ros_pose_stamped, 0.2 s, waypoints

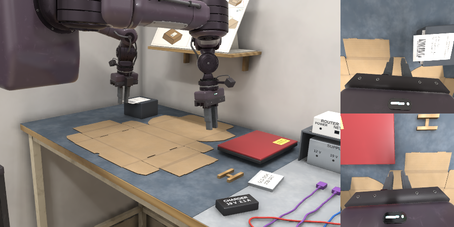R 586 -175 898, 1 -14 -99, -100 -3 0, 20. L 609 313 898, 2 14 -99, 99 -11 0, 20. Base. Camera -324 -821 1239, 71 65 -26, 68 -73 2
right_pose: {position: {x: 0.5858, y: -0.1753, z: 0.8985}, orientation: {x: 0.715, y: -0.696, z: 0.050, w: 0.048}}
right_gripper: {position: 0.0205}
left_pose: {position: {x: 0.6088, y: 0.3131, z: 0.8979}, orientation: {x: -0.744, y: -0.664, z: -0.053, w: 0.046}}
left_gripper: {position: 0.0203}
base: {forward: 0.0000, left: 0.0000, turn_left: 0.000}

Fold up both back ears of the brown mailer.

right_pose: {position: {x: 0.5862, y: -0.1754, z: 0.8973}, orientation: {x: 0.715, y: -0.696, z: 0.050, w: 0.049}}
left_pose: {position: {x: 0.6088, y: 0.3131, z: 0.8971}, orientation: {x: -0.744, y: -0.664, z: -0.053, w: 0.046}}
base: {forward: 0.0000, left: 0.0001, turn_left: 0.000}
